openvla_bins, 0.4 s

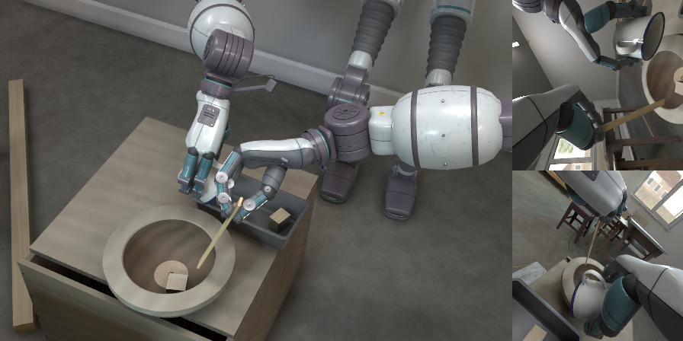R -108 8 1299, -16 70 69, -32 62 -71, 74, tips 22 10 153, 29 106 154, 6 104 155. L -38 68 1090, -45 84 -31, 88 47 -4, 0, tips 22 -48 153, 30 -68 155, 6 -66 153. Camera 1483, 5 -70 -71

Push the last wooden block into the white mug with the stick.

76 160 94 112 123 113 128 128 128 128 128 128 128 128 128 128 118 151 159 128 127 126 0 128 128 128 128 128 128 128 128 128
